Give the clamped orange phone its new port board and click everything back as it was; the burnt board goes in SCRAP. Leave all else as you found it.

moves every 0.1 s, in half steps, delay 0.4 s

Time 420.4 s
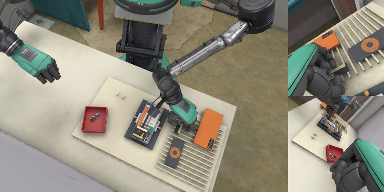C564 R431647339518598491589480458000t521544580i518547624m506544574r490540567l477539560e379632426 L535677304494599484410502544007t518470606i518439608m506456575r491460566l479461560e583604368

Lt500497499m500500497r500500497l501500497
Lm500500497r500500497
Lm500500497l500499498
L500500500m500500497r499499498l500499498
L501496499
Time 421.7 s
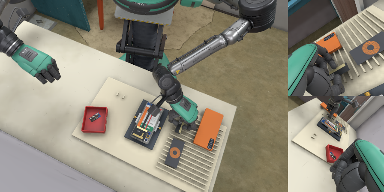C564 R431647339518598491589480458000t521544580i518547624m506544574r490540567l477539560e379632426 L536673304494599484410502544006t518468606i518439608m506456566r490459559l478460554e583603368

L500488500
L500470500
L496462504500506500500
L487466513499518499500e510480513
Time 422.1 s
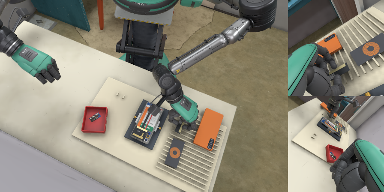C564 R431647339518598491589480458000t521544580i518547624m506544574r490540567l477539560e379632426 L535673304494599485410502544006t518469606i519440608m506456567r490459560l479460554e583603369

L479476518499536499500e520480517
L474486519499556496500
L469490522497574497500
L464500529497582497500
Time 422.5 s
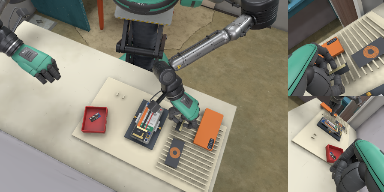C564 R431647339518598491589480458000t521544580i518547624m506544574r490540567l477539560e379632426 L534667305494599484413502549006t518469606i519440608m506456567r490459560l479460554e584600370

L459500532497586497500e553506532
L456500532497588497500t500498499i500503498r500500499e548506532
L457498531497588497500m500500499l500500499
L459498529496586499500r500499498
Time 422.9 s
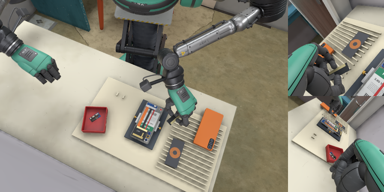C564 R431647339518598491589480458000t521544580i518547624m506544574r490540567l477539560e379632426 L526665311489599488452506588006t518469606i519440608m506456567r490459560l479460554e593600375

L466500525496580499500i501504498
L473502521497570497500r500500499e524512516
L480508514499550499500e510506507
L483516511500526500500
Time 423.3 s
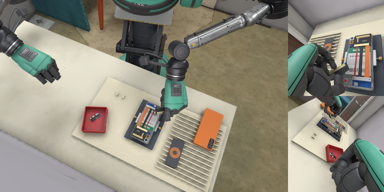C564 R431647339518598491589480458000t521544580i518547624m506544574r490540567l477539560e379632426 L518665316486599492505508600006t519468606i518439608m506456567r490458559l479460554e602603381

L487520510501510501500
Lt499499499i500503498
Lt499500499r500500501
Lm500500501l500500501
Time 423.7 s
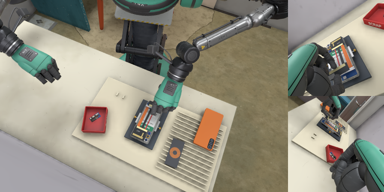C564 R431647339518598491589480458000t521544580i518547624m506544574r490540567l477539560e379632426 L514667320486599496540509591006t519468606i518439608m506456566r490458558l479460553e605605382

hold
L500502500t500498500
L499504499503504497500i500502500
L499506499t500498500i500502500
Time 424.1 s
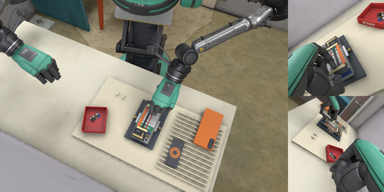C564 R431647339518598491589480458000t521544580i518547624m506544574r490540567l477539560e379632426 L513668320485599497542509590006t518469606i518439608m506456567r490458559l478460554e605605382

L500508500t499497501i500503501m500500507r500502507l501501505
L503510500501500499500t499496501i500504501
L501508501t500496501i500504501r500501505
L500504500t500497500i500504500
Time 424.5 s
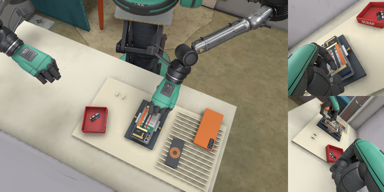C564 R431647339518598491589480458000t521544580i518547624m506544574r490540567l477539560e379632426 L512669320487599498543508590002t518467606i519443607m506456567r490458560l478460554e604605381

Lt500497500
hold
L500498500t500505500i499492500
L500496500t500512500i498486500
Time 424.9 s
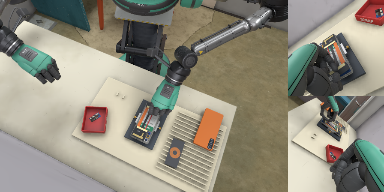C564 R431647339518598491589480458000t521544580i518547624m506544574r490540567l477539560e379632426 L513670320487599499543507590000t517463606i519447608m507457574r490460566l479461559e604605381

L500494500503494500500t500515501i498485500
L499496499508484503500t500509501
L499498499511480506500t500503500
hold
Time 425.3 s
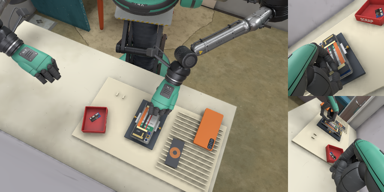C564 R431647339518598491589480458000t521544580i518547624m506544574r490540567l477539560e379632426 L513670320487599499543507590003t517467606i518440608m507456574r490460566l479461559e604605381

hold
L500500500
hold
hold
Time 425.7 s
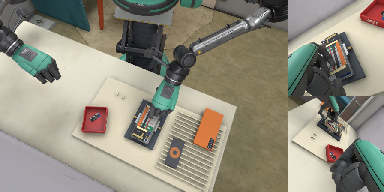C564 R431647339518598491589480458000t521544580i518547624m506544574r490540567l477539560e379632426 L512670320484599503534502594016t517475607i517431608m506456574r490460566l479461559e603605380

L499504501
L499506501
L500506503
L501504501
hold
L500502500
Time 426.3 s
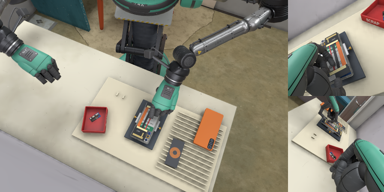C564 R431647339518598491589480458000t521544580i518547624m506544574r490540567l477539560e379632426 L512670320485599503534502594016t517475607i517431608m506456574r490460566l479461559e603605380

hold
L500500500501500499500
hold
hold
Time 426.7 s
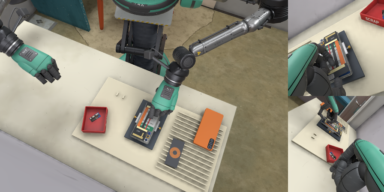C564 R431647339518598491589480458000t521544580i518547624m506544574r490540567l477539560e379632426 L512671320484599503534503594016t517475607i517431608m506456574r490460566l479461559e603606380

Lt500497500i500503500
Lt500495500i500505500
hold
Li500505500
Lt500498500i500505500
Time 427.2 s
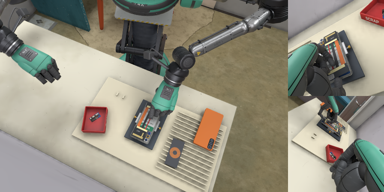C564 R431647339518598491589480458000t521544580i518547624m506544574r490540567l477539560e379632426 L512671320485599504534502594015t517474607i517432608m506456574r490460566l479461559e602605380

hold
Lt500502499i500501499
Lt500500499i500502499m500500498r500499498l500500499
Lm500500497r500500497l500500498
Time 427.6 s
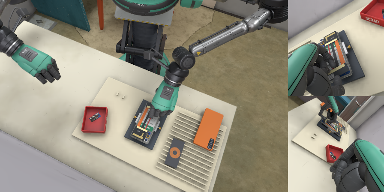C564 R431647339518598491589480458000t521544580i518547624m506544574r490540567l477539560e379632426 L512671320485599504534502594008t517470607i518438608m506456574r490460566l479461559e602605380

Lt500498499i500502499m500500497r500500497l500500497
Li500502499m500500497r500500497
L500500500500502500500i500503499m500500497l500499498
L500500500500504500500r500499498
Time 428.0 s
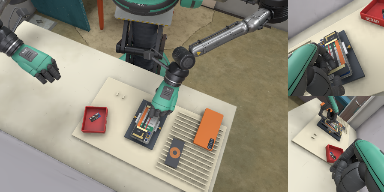C564 R431647339518598491589480458000t521544580i518547624m506544574r490540567l477539560e379632426 L512671320485599504534502594008t517470606i518439608m507456572r490460565l479461558e602605380

L500500500500508500500
L500500500499510501500
L500500500500510500500
L500500500500510500500
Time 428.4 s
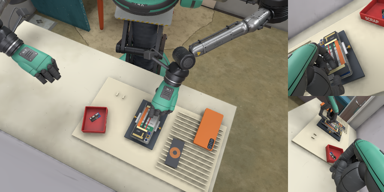C564 R431647339518598491589480458000t521544580i518547624m506544574r490540567l477539560e379632426 L512671320485599504535502594007t517470606i518439607m507456569r490459561l478460555e602605380

hold
hold
hold
L501500501500502500500
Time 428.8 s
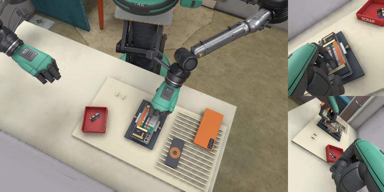C564 R431647339518598491589480458000t521544580i518547624m506544574r490540567l477539560e379632426 L512671320485599505542502591007t517470606i518439607m507456568r490459561l478460555e603606380

hold
L500500500500502500500
hold
hold
Lt500499500i500502500
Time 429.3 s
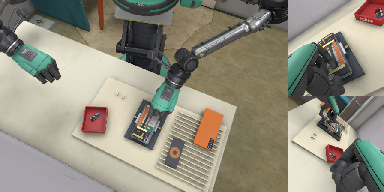C564 R431647339518598491589480458000t521544580i518547624m506544574r490540567l477539560e379632426 L512671320485599505543502590007t517470606i518439607m507456568r490459561l478460555e603606380

Li500501500
Lt500501500i500499500
Lt500502500
Lt500503501i500498500
Lt500503500i500497500
hold
Lt500500499i499497500
hold
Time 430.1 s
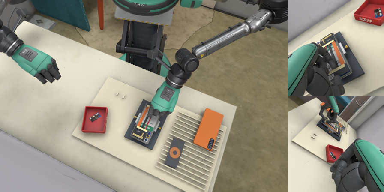C564 R431647339518598491589480458000t521544580i518547624m506544574r490540567l477539560e379632426 L512671320485599505544502590009t517471606i518438608m507456568r490459561l478460555e603607380

L500496500i500499500
L500494500
L500490500i500499500m500500501r500500501l500500501
L501490501m500500503r500500502l500501502
L501492501t500500501m500500504r500501503l501501503
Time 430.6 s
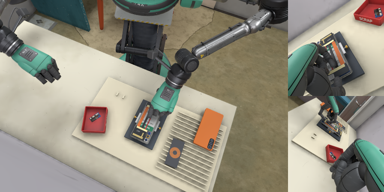C564 R431647339518598491589480458000t521544580i518547624m506544574r490540567l477539560e379632426 L512671320485599505544502590012t517473606i517435607m507456568r490459561l478460555e603606380

L500494500m500500504r500501503
L500496500l500500502
Lr500500502
Lm500500501
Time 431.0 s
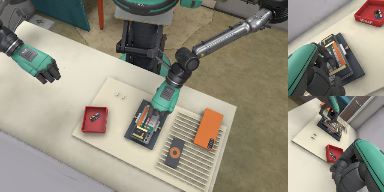C564 R431647339518598491589480458000t521544580i518547624m506544574r490540567l477539560e379632426 L512670320485599505544502590013t517473606i518434608m507456570r491459562l478460557e604606381

hold
Lt500497500i500503500
L501500501501498499500t500495500i500505500
L503500500501496499500
Li501505500
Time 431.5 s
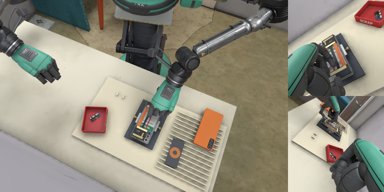C564 R431647339518598491589480458000t521544580i518547624m506544574r490540567l477539560e379632426 L512669320485599505544502590013t517473607i517434608m507457574r491460566l478461559e604606381

Lt500498500i501505500
Li501505500
L500500500t500498500i500505500
L500504500t500497500i500505500e497494500
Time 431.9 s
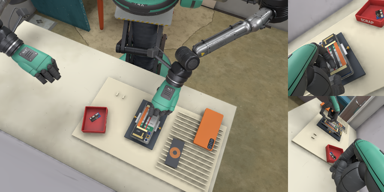C564 R431647339518598491589480458000t521544580i518547624m506544574r490540567l477539560e379632426 L513669320486599505542501591005t517468607i518439608m507457574r491460566l478461559e603606381

L501506501t500497500i500505500
L501506501t500497500
L500506500t500497500
L500508500t500497500
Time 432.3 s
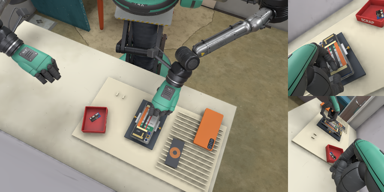C564 R431647339518598491589480458000t521544580i518547624m506544574r490540567l477539560e379632426 L513670320486599505542501591000t517465607i519445608m507457574r491460566l478461559e603605381

L500512500t500496500i500501500
L500520500503500500500t500496500
L500528500
L500534500
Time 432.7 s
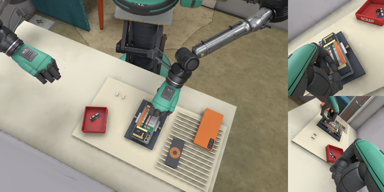C564 R431647339518598491589480458000t521544580i518547624m506544574r490540567l477539560e379632426 L513670320486599505542502591000t518462606i519448608m507457574r491460566l478461559e603605381

L501538501t500497501
L501538499
L501536499
L501526499
